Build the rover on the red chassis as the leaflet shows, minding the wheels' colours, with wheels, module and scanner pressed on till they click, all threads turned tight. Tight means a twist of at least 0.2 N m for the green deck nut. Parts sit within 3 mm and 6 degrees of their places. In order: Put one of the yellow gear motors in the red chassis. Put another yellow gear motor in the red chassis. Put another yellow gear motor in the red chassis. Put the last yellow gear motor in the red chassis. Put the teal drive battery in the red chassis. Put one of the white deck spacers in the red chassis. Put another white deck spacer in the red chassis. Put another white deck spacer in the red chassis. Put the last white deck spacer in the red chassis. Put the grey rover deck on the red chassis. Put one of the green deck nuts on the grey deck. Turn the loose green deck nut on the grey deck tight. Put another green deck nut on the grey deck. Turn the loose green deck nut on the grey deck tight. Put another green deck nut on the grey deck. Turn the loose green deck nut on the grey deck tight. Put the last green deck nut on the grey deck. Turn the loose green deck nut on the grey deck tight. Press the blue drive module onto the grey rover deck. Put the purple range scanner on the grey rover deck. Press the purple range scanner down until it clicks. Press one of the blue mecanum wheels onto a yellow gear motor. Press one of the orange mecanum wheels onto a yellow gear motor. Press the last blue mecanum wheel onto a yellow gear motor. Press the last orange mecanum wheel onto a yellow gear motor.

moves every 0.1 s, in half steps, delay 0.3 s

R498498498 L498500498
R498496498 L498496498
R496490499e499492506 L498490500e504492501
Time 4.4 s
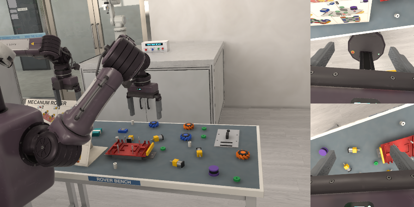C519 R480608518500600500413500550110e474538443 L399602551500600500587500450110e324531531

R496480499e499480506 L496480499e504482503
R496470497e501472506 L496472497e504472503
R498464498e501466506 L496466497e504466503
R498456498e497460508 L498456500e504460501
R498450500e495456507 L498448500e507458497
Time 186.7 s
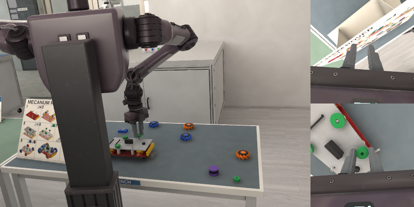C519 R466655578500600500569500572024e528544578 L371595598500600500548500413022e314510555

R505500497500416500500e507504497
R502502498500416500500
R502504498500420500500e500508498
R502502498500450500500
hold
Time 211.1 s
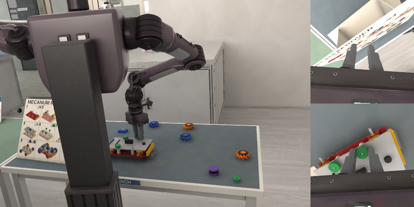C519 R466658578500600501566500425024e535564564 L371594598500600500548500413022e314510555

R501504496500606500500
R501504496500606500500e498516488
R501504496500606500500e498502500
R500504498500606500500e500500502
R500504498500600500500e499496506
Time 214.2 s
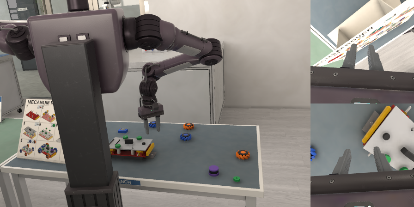C519 R486650573500600500410500455045e550557551 L371594598500600500548500413022e314510555

R595514474500434500500
R595514474500432500500
R597512476500432500500
R595512476500432500500
R593512473500432500500
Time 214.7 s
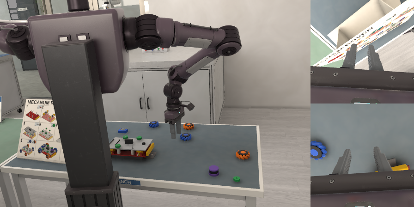C519 R513654566500600500455500411045e562544530 L371594598500600500548500413022e314510555

R595512474502432500500
R593516475502434500500
R582530476500440500500
R565540481500452500500
R536528489500472498500
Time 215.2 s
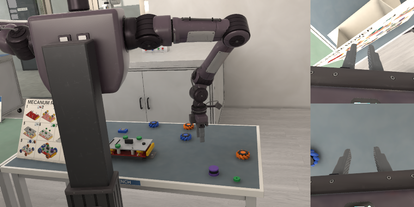C519 R540658559500600500518500402045e566534515 L372594598500600500548500413022e314510555

R510508498
hold
R496498497500500500500
hold
hold
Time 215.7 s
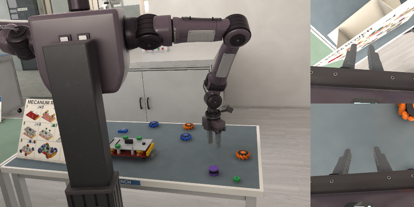C519 R552664557500600500546500411045e566534514 L372594598500600500548500413022e314510556

B500500493
B500500479
B500501463
B500502450
B501502441
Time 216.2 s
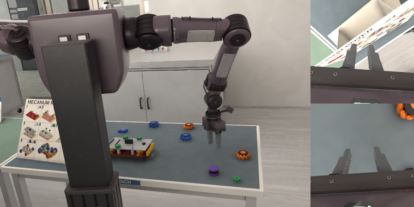C519 R553664555500600500545500410045e566534513 L373594599500600500547500412022e314510556

B501502434
B501502431
B500502432
B500501436
B500501444
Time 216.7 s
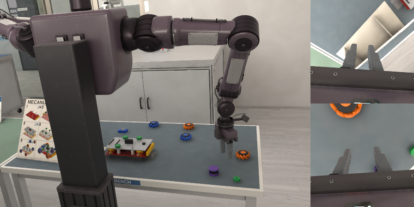C519 R561664528500600500524500403045e565534487 L395594610500600500527500404022e327510579

B501501454
B501501467
B500501482
hold
hold
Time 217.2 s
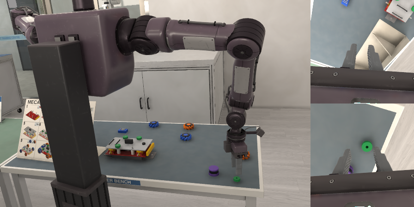C519 R563664500500600500502500400045e557534457 L419594616500600500505500400022e347510602

hold
hold
hold
R500520502
R499540506
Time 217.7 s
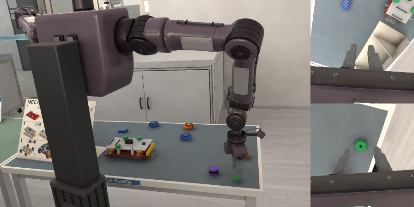C519 R563664498500600500501500400045e556534454 L421594616500600500504500400022e350510605

R497540504
R498528500
R498514498
hold
R498498500
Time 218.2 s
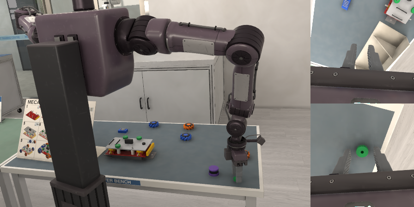C519 R563672499500600500501500400045e557538457 L421594616500600500504500400022e350510605

hold
hold
hold
R498498502
R498498502
hold
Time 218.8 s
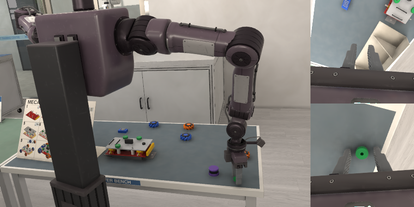C519 R563673498500600500501500400045e557540458 L421594616500600500504500400022e350510605

hold
R498498500500500500460 L496500497500500500540
R498498500500500500460 L498500498500500500540
R498498500500500500460 L498498500500500500540
L498498500500500500540
R498500498500500500471 L496500499500500500530
L496500497
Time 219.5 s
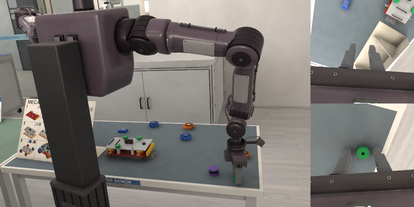C519 R563673499500600500501500400037e557540459 L421594616500600500504500400033e350510605

hold
hold
R494476501 L503512505500512498500
R485436506500496500500 L510534514501536496500
R463426521500486500500 L515552520501554496500
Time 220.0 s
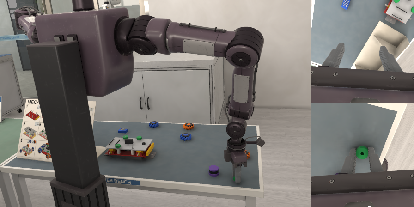C519 R563673499500600500501500400024e557540459 L421594616500600500504500400070e350510605

R432448534500476500500 L517562525500562498500
R414470546500470500500 L518564527500564500500
R409480551500468500500 L518564527500566500500
R409484551500466500500 L518564525500566500500e539530526
R410484549500466500500 L519564523502566498500e537540524
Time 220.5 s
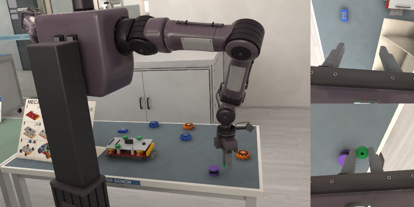C519 R552660504500600500514500401024e556534454 L425607621501600499461500408070e355512608

R408482549500468500500 L519564523502566498500e539530520
R408482547500468500500e513544561 L518564525502568500500e544534519
R410484547500468500500 L518562525502566500500
R410484549500468500500 L520564525502566498500
R408484549500468502500 L520564525502568498500e547538513
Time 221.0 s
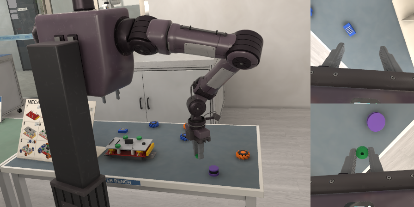C519 R527655519500600500544500410024e559542463 L431626629500600499414500449070e366519615

R410482549500468500500 L518564525500566500500e547538513
R410482547500468500500 L517568523500562500500
R408484547500466500500e471532625 L515576520502556498500e546548505
R408484549500466500500e462504644 L510578514502538498500e538556500
R408484549500468500500e453486651 L501576504502516500500
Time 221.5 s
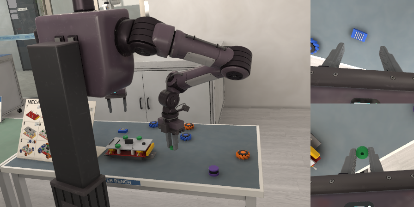C519 R502651533500600500570500429024e559556487 L437644636500600499401500511070e379528619

R408482547500468500500e442472647 L498554498
R408482547500468502500e427458637 L499522496500500498500
R408484547500468502500e417448623 L500502498
R410486545500466500500e410454604
R430506536500472500500e425476568
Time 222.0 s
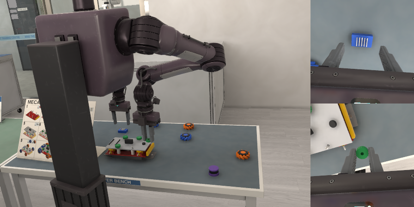C519 R477646547500600500589500454024e547558526 L438663639500600500406500534070e388541619

R461540518500486502500e453508527
R487546504502496502500
R500524498
hold
hold
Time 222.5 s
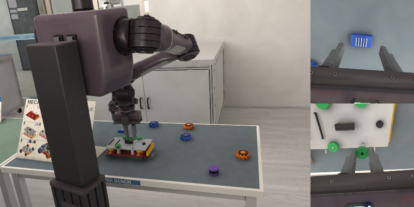C519 R459650557500600499597499475024e526550550 L438663639500600500406501534070e388541619

hold
hold
hold
R501500494
hold
